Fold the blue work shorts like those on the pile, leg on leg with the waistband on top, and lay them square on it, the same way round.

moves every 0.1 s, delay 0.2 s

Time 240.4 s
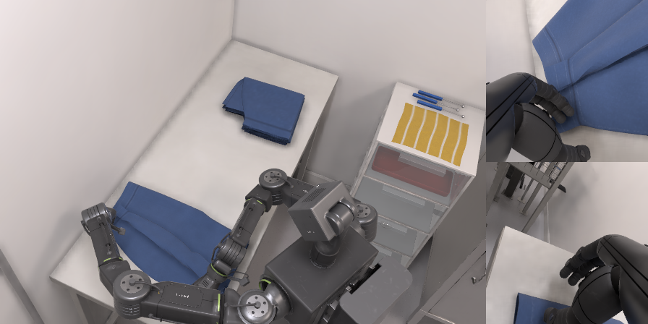C551 R501855398493599484426485435036t513515604i518564605m503564606r489564602l476566592e554820488 L420855462482598489486487402036t513485604i518436605m503436605r489436602l477434591e458797380

R502475497503501499500e490475497 L500479494503499499500
R502472499503503498500e490469498 L501477494504498498500
R502471502504505498500e492469499 L503476494504496498500
R502470506504508498500e494464500 L504476494505493498500
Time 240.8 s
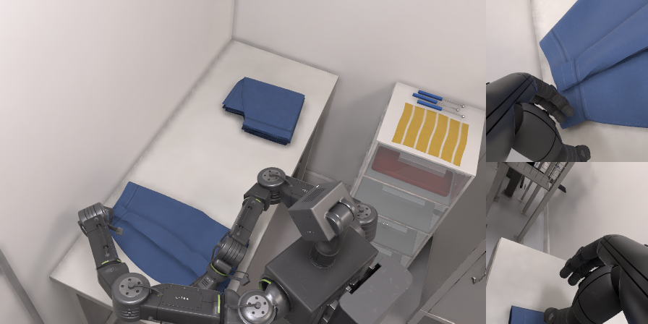C551 R501849397494599486425487435036t513515604i518564605m503564606r489564602l476566592e551814487 L419850461483598492487489401036t513485604i518436605m503436605r489436602l477434591e458795377

R503470511505510497500e497456503 L507476495506491498500
R503471516505511497500e501451505 L508476496507490498500e500491483
R503473519505510497500e505450506 L510477497507490498500e500491484
R502474521505510497500e508452506 L511478498506490498500e501490484
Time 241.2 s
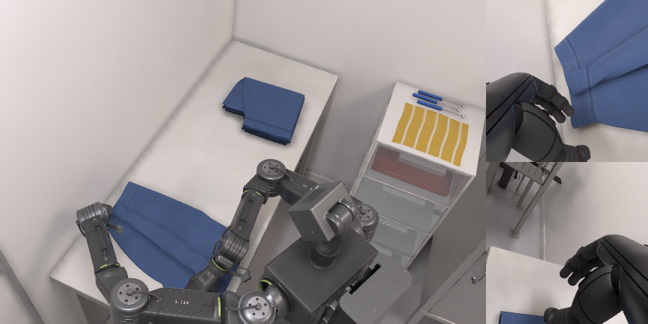C551 R501840400496600491420492441036t513515604i518564605m503564606r489564602l476566592e550801487 L420843459485599496494495400036t513485604i518436605m503436605r489436602l477434591e458793372

R502477521504509497500e509459506 L512481499506491498500e501492488
R502479520504509498500e510463505 L511483499505491498500
R502482518504507498500e510468504 L510485500505493498500
R502486516503506499500e509473502 L509487500504494498500
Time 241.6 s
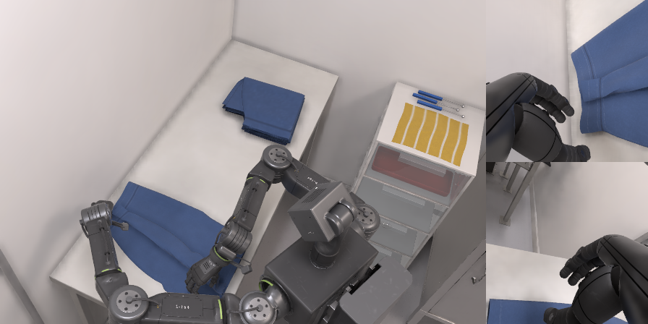C551 R501833405498600496414496448036t513515604i518564605m503564606r489564602l476566592e552790489 L423837459487599501503501400036t513485604i518436605m503436605r489436602l477434591e458790368

R502490511502504499500e507481502 L507491500503496499500
hold
hold
hold
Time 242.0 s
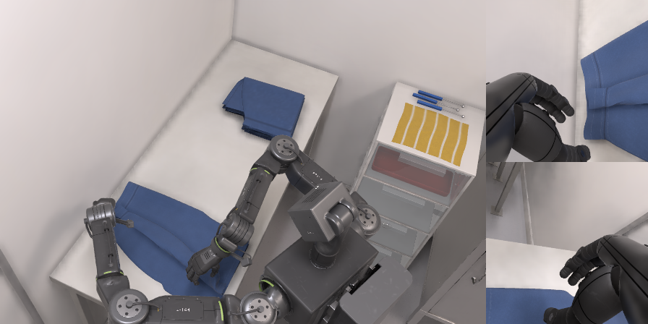C551 R502828411500600499411499454036t513515604i518564605m503564606r489564602l476566592e555781490 L425833459489599504510506401036t513485604i518436605m503436605r489436602l477434591e459789365

hold
R502501504500501500500t500497500i500503500m500503499r500503500l500503500 L503500502500498500500t500503500i500497500m500498500r500497500l500497500
R502502508500503500500t500492500i500509500m500509499r500508500l500508500 L505501505500497499500t500509500i500492500m500492500r500492500l500491500
R503504512500504500500t500487500i500514500m500514500r500513500l501510499 L508502508500495499500t500514500i500487500m500487500r500487500l500490500
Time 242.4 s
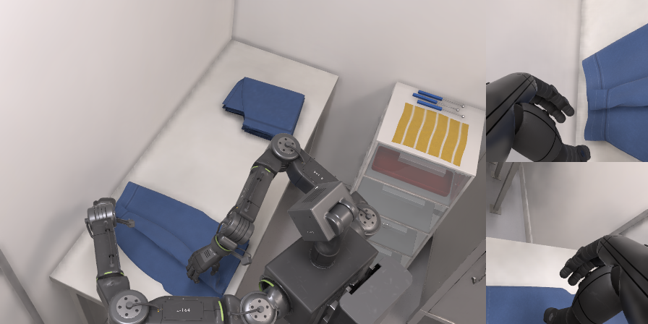C551 R502828411500600500411500455036t513515604i518564605m503564606r489564602l476566592e555780490 L426833459489599505511506401036t513485604i518436605m503436605r489436602l477434591e459788364

R503505515500505500500t500483500i500516500m500516500r500515500l501511497 L510502510500493498500t500517500i500484500m500483500r500484500l500489498
R503506518500505500500t500482499i500516499m500517500r500515500l501511495 L511502512500492498500t500517499i500484499m500483500r500483500l500489495
R504506520500506500500i500511499m500512500r500513500l500509496 L512502513499491498500t500512499i500489499m500487500l500489495
R504507522500506500500i500506499l499507496 L513504515499490498500i500494499r500493500l500493497
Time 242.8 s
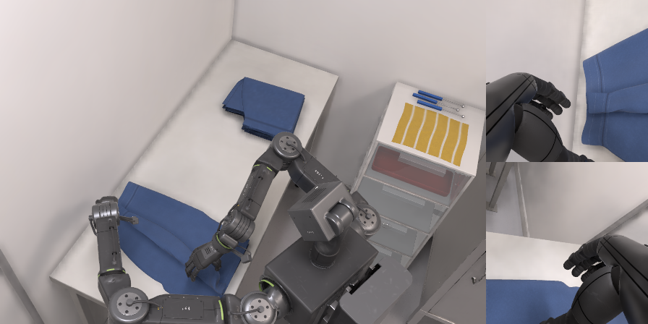C551 R502829416500600500409500460075t513496604i518583605m503583605r489582602l477581589e557781493 L428834462490599504518506402074t513504605i518417606m503417605r489417603l477420590e459788366

R504508523500507500500l499504498 L514505516499490498500l499495497
R504509525501507500500 L515505517500489498500i500499500
R504510526501508500500 L515506517500488498500t500501500
R505511527501509500500 L516507518500487497500l501500500
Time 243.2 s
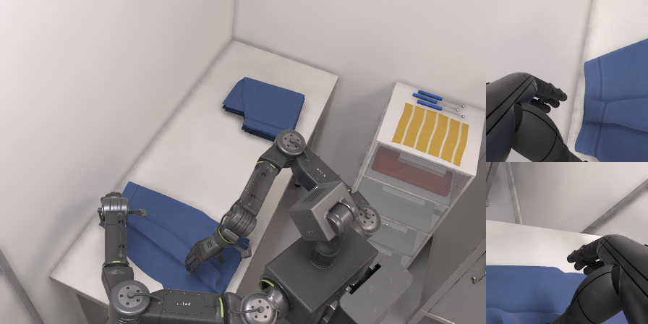C551 R503832423500600499406500466081t513489603i518589604m503589606r489590602l476587586e561782497 L432836467493600502529505404081t513510603i518411604m503410605r489410602l476413586e459787371

R506512528500509500500 L516508519499487497500l501501501
R505513529500509500500 L516509520499487497500
R506514529500509500500 L516510521500487497500l500499500e503497527
R506515529500509500500 L516511521500487497500e504496527
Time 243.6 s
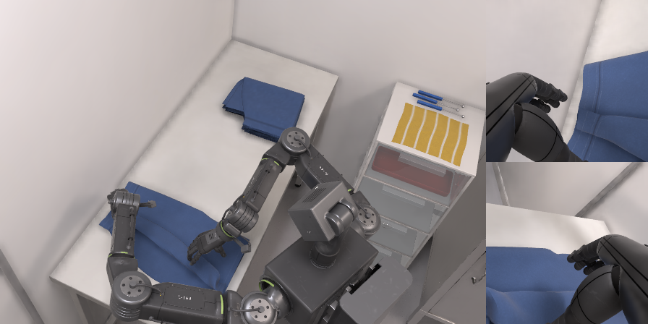C551 R503835430500600500403500474081t513489603i518589604m503589606r489590602l476588586e564784501 L435838472495600501540503408081t513511603i518412605m503410605r489410603l477412586e459786375

R506516529500509500500 L516513520500486497500
R506518528500509500500 L516514520500487498500
R506519527500508500500 L516516520500488498500
R506519526500507501500 L514517519500491499500
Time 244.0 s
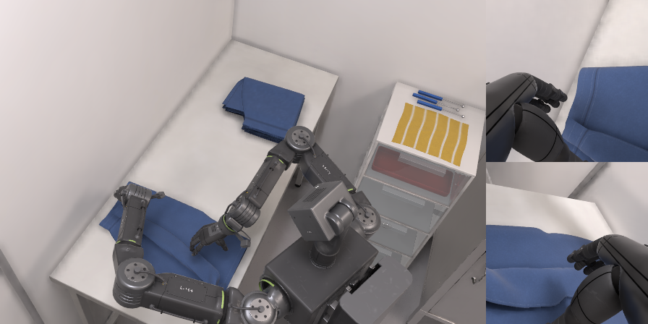C551 R505840439500600500401500484081t513489603i518589604m503589606r489590602l476588586e570787505 L440842478499600501553501415081t513511603i518412605m503410605r489410603l477413586e460785383

R506520524500506501500e516510510 L513518518501492500500
R506520521501506502500e514512509 L512519516501494501500
R506521518501505501500e512511507 L511519514501495501500
R505520515500505501500 L509518511501496501500e504509517
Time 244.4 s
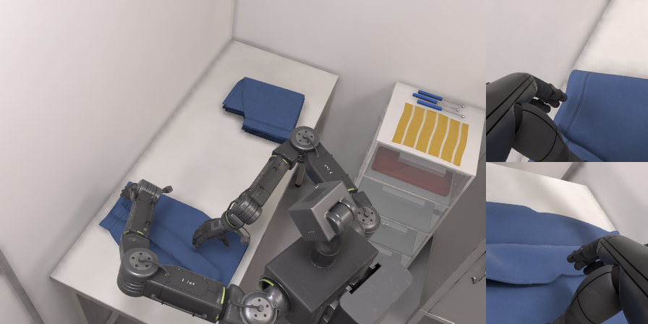C551 R506847448499600499400499492081t513489603i518589604m503589606r489590602l476588586e576792510 L444848485500600501562501422081t513511603i518412605m503410605r489410603l477413586e461787392

R504520512500504501500 L507519509501496501500e504509516
R503519508 L505517506501497501500
R503519505 L504517504
R503517503 L503516502
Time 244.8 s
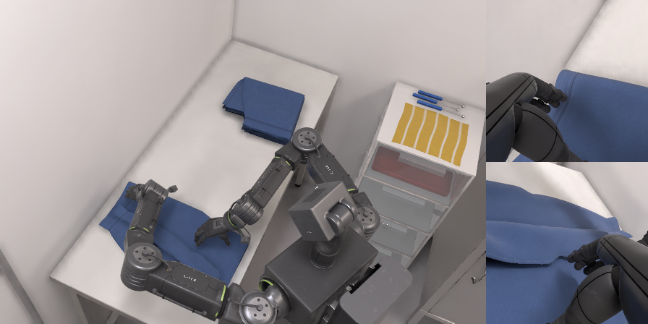C551 R507853452498600500400498496081t513489603i518589604m503589606r489590602l476588586e578795511 L446853488499600501565502424081t513511603i518412605m503410605r489410603l477413586e462789396

R502515502 L502513501
L501509501
R501505500
hold
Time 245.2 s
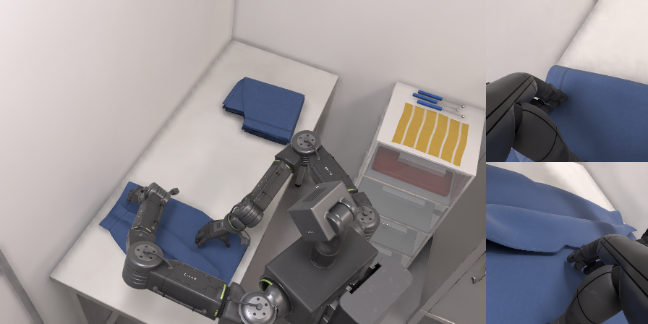C551 R508859454498600500400498497081t513489603i518589604m503589606r489590602l476588586e579799512 L447859489499600502566502425081t513511603i518412605m503410605r489410603l477413586e462792398

hold
hold
hold
Lm500501500
hold
R500500499
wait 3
R500499497 L500499497
R498499493 L499499494
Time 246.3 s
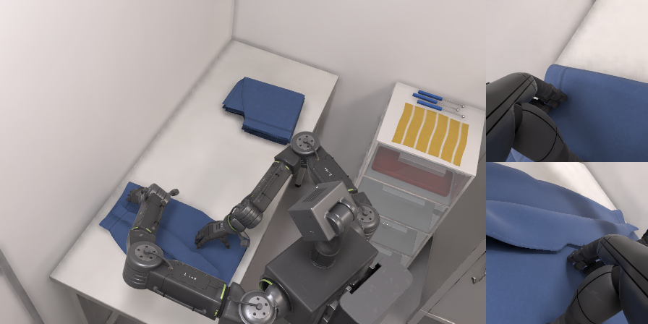C551 R507859453498600500400498497081t513489603i518589604m503589606r489590602l476588586e579800512 L447859489499600502566502425081t513511603i518412605m503410605r489410603l477413586e463792399

R497499490 L497499491
R495499487 L496499488
R494499485 L494499487
R493499483 L494500486
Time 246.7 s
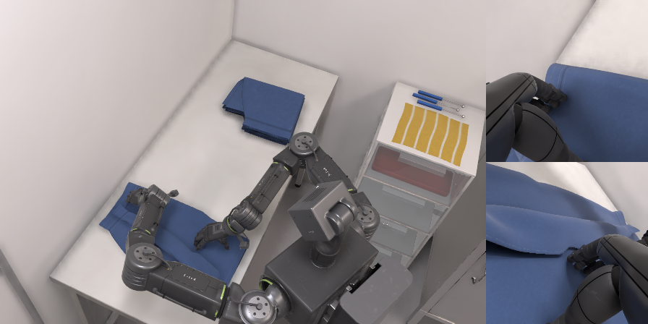C551 R506859451498600500400498497081t513489603i518589604m503589606r489590602l476588586e576800511 L446859487499600502566502425081t513511603i518412605m504410605r489410603l477413586e462792397

R492500482 L493500484
R492500480 L493500483
R491500479 L493499482
R491499479 L493499482m500500499
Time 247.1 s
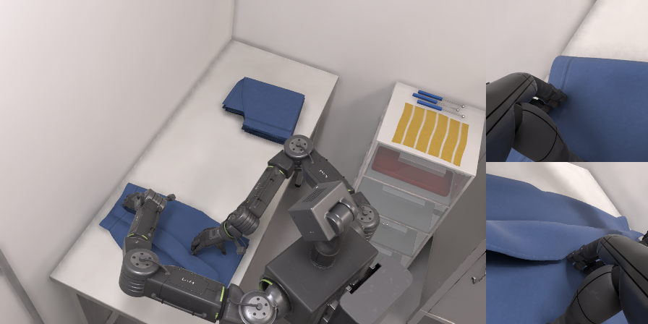C551 R504859446498600500400498497081t513489603i518589604m503589606r489590602l476588586e571801508 L444859483498600502566503425081t513511603i518412605m504411605r489410603l477413586e460792392

R491499479 L492499482e497497486
R491499479 L493499482
R491499480 L493499483
R492499481 L494499484m500500501
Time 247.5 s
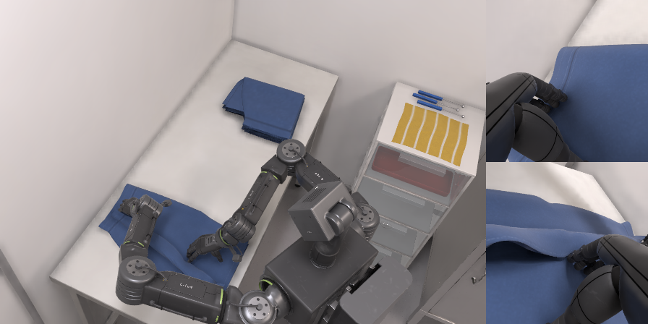C551 R501859440498600500400498497081t513489603i518589604m503589606r489590602l476588586e567802504 L441859478498600502566502425081t513511603i518412605m504411604r489410603l477413586e460792388

R493499483e485499487 L494499485
R494499484 L494499487
R495499487 L495500488
R496499489 L496500491
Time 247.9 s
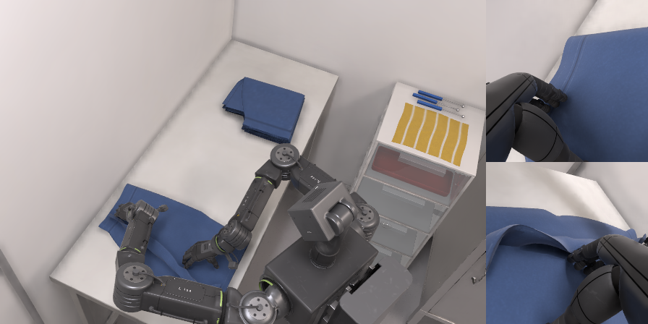C551 R498859434498600500400498497081t513489603i518589604m503589606r489590602l476588586e560802499 L439859472499600502566502425081t513511603i518412605m504410605r489410603l477413586e459791382

L498500494m499500500
R499500496
L501499498
hold
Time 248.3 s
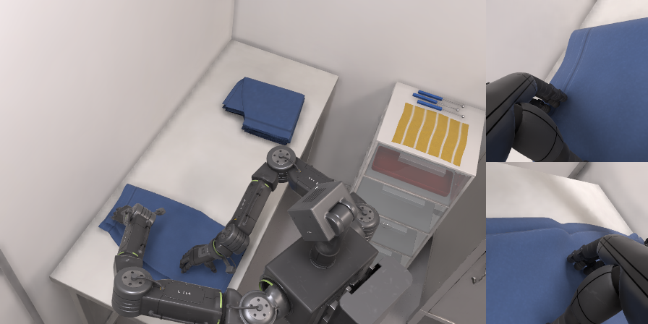C551 R497859431498600500400498497081t513489603i518589604m503589606r489590602l476588586e558802497 L438859470499600502566502425081t513511603i518412605m504410605r489410603l477413586e458791380

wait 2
R502498499t500503501i500499500r500499500 Li500501500m500501500r500501500l500501501
R502494500t500510501i500494501m500494500r500494500l500496502 L501496499t500494501i500506501m500507500r500506500l500505503
R502490500500499500500t500511501i500489501m500489500r500488500l501491504 L501492498t500489501i500511500m500512500r500512500l500509505
R502485500500498499500t500512501i500486501m500489500r500489500 L501487497t500488501m500512500r500511500l500509504
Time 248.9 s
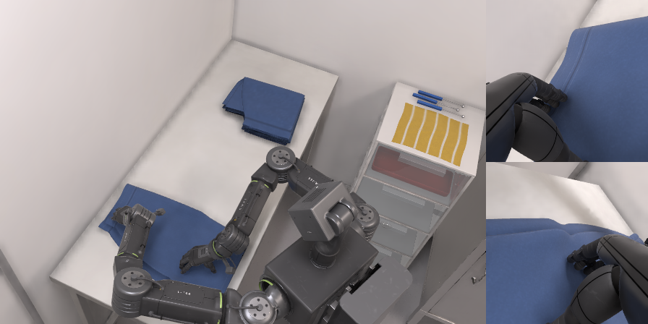C551 R497859431498600500400498497081t513491604i518588604m503589606r489589602l476588586e558802497 L438859470499600502566502425081t513510603i518414605m503410605r489411603l477413587e458791380

R502481500500497499500t500510500i500488500m500489500r500489500l500495502 L501484496t499487500i500505498m500512500r500511500l500509503
R503477501500496499500t500504500i500496500m500495500r500496500l500493502 L501481495t499495500m500505500r500504500l500503501
R504475502500496498500t500503500i500497500m500495500r500496500 L501480494t500495500i500505500m500505500r500504500l500504501
R505473504500493499500t500507500i500496500m500498500r500497500 L500478493500501500500t501490500i500507501r500507500l500505500
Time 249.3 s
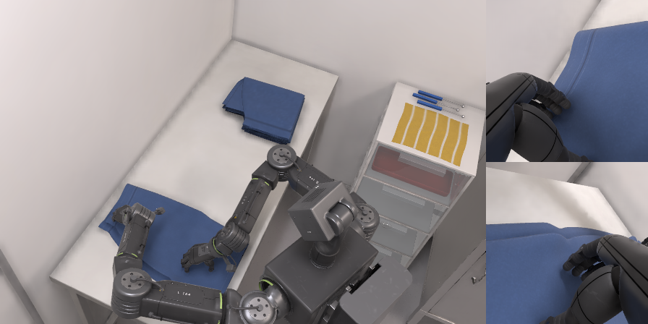C551 R497854431499600500400499495056t513505605i518572605m503575606r489575602l477579590e559799498 L437856469499600502566502425058t513495605i518425605m503425605r489425603l477425591e458789378

R505471505500491499500t501526496i500486499m500493499r500497500 L500477492500502500500t502473496i500515499m500507499
R507471507500489500500t500499500i500499500m500499500 L500475491499503500500t500496500i500503500m500502500r500501500l500499500e501490489
R509470510500488500500t500493500i500504500m500499500 L500475490499503500500t499508500i500496500e502488487
R510471512500487500500m500501500e520482514 L500474489499504500500l500498500
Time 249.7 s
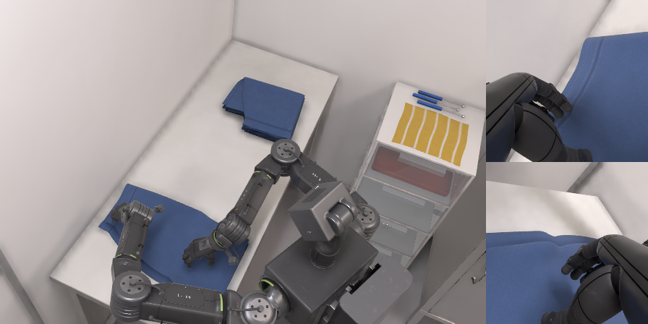C551 R498846432500600500401500487034t513520604i518564605m503570605r490572602l477573591e562794500 L437849467499600502565502424032t514478603i517436605m503431605r489431603l477430592e458787374

R511471514500487500500e522481514 L499475488499504499500m500499500
R511472515500487500500 L499475488499504499500i500499500
R512474516500487500500 L499476488499504499500
R512475516500488500500 L500477489
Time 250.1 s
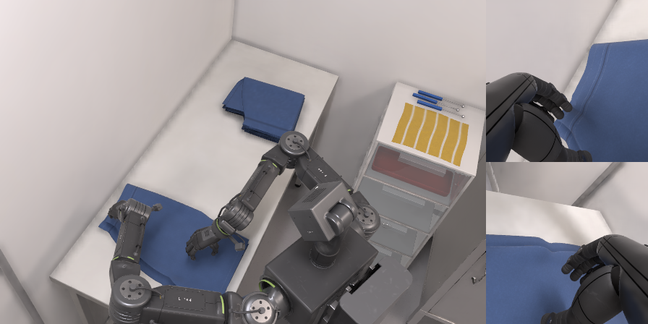C551 R500838435500600500403500476049t513509605i518570605m503570605r489572602l477573591e566790503 L437842464499600501563502422048t512491604i518429605m503430605r489429603l477427592e459784371

R512477516500488500500 L500478489499503500500
R512479515500490500500 L500480490500503500500
R511481514500491500500 L500482491500503500500
R510484512500492500500 L500485492500503500500
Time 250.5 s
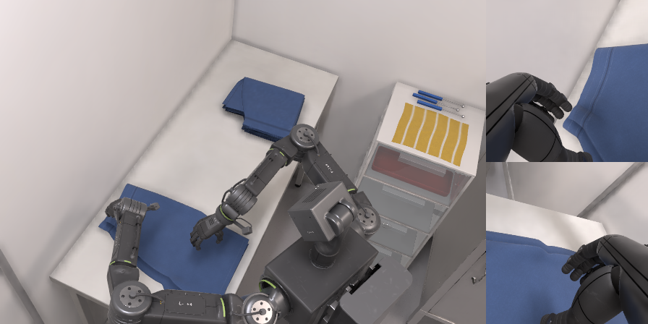C551 R503831440500600500407500463050t513508605i518570605m503570605r489572602l477573591e573786507 L436835460500600500560501420049t512491604i518429605m503430605r489429603l477427592e460783367

R508486510500493500500 L500487493
R506491508 L501491495
L501494498
L501497499
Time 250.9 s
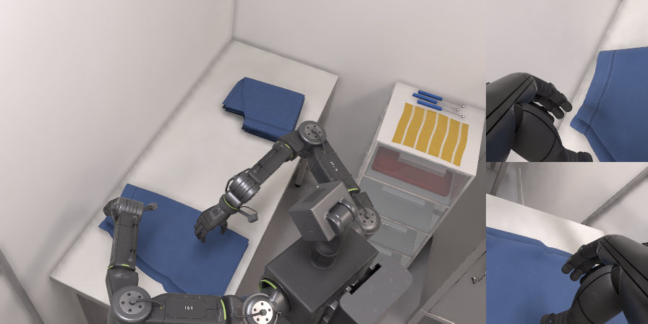C551 R506825444500600500411500454050t513508605i518570605m503570605r489572602l477573591e578785510 L436831458500600501557501418049t512491604i518429605m503430605r489429603l477427592e460782364

hold
hold
hold
hold
hold
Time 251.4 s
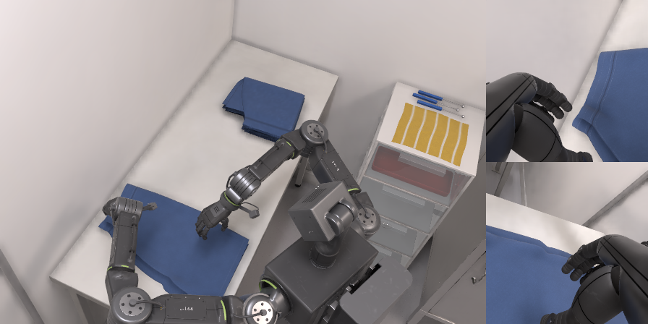C551 R507824445500600500412500453050t513508605i518570605m503570605r489572602l477573591e579785511 L436829457500600500557501418049t512491604i518429605m503430605r489429603l477427592e460782363

R502500500
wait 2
R502499500 L502499500500501500500
R502499500 L502499501 B500499502
R503499501 L503499503 B501499504
R503499501500501500500 L504499505500501500500 B501498506
R504500502500502500500 L505499507500502500500 B502497508
R504500502500503500500 L506499509500503500500 B502496510
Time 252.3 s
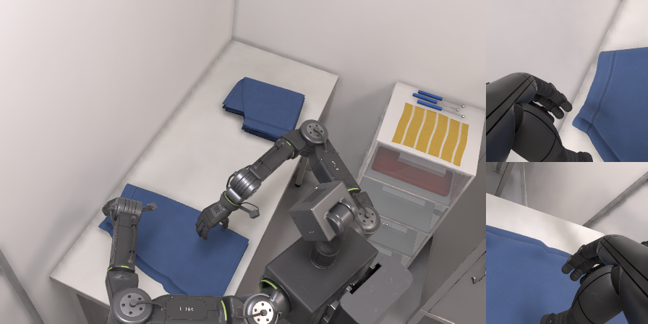C551 R507824445500600500412500452050t513508605i518570605m503570605r489572602l477573591e579785511 L436829457500600500557501418049t512491604i518429605m503430605r489429603l477427592e461782363

R506500503500503500500 L507499510500503500500 B502496512
R506499503500503500500 L507499512500503500500 B502496514
R506499503500504500500 L508499513500504500500 B503495516
R506499504500504500500 L509499515500505500500 B503494518
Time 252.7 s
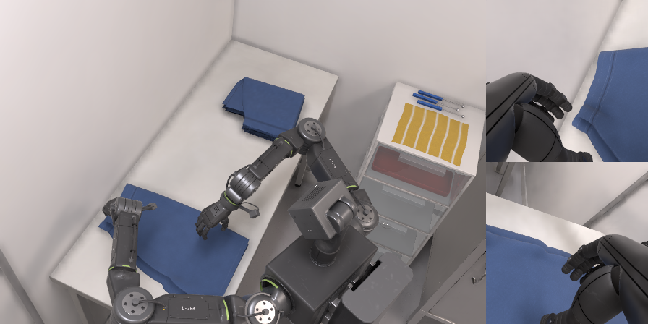C551 R507824445500600500412500452050t513508605i518570605m503570605r489572602l477573591e577785513 L436829457500600500557500418049t512491604i518429605m503430605r489429603l477427592e462781363

R507500505500505500500 L510499517500505500500 B504494519
R508500505500505500500 L510499518500505500500e500494517 B504494520
R508499505500506500500 L511499518500505500500e500494517 B504493521
R508499505500506500500 L511499519500506500500 B504492523
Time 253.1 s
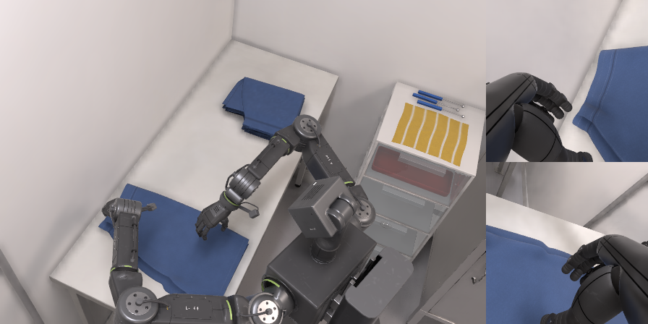C551 R507824445500600500413500451050t513508605i518570605m503570605r489572602l477573591e574784515 L435829456500600500557500418049t512491604i518429605m503430605r489429603l477427592e464781363

R509499505500506500500 L512499520500506500500 B505492524
R509499506500506500500 L512499522500506500500 B505492524
R509500506500506500500 L512500522500507500500 B504492525
R509500506500507500500 L513499523500507501500 B504492525
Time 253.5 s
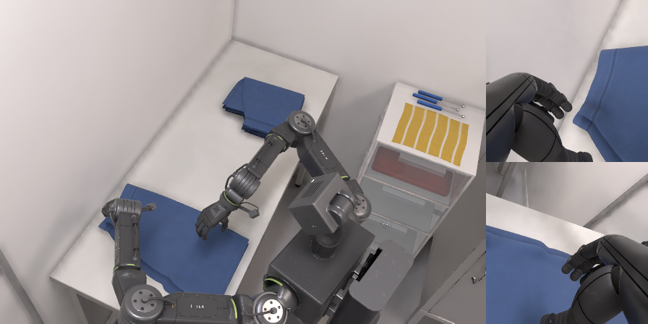C551 R507824445500600500413500451050t513508605i518570605m503570605r489572602l477573591e569784519 L435829456500600500558500418049t512491604i518429605m503430605r489429603l477427592e466780364

R510499506500507500500 L513498522501507501500 B505492525
R510499506500507500500 L513499523500507500500 B505492525
R509500506500507500500 L512500523500506500500 B505492526
R509500506500506500500 L512500523500506500500 B505492525
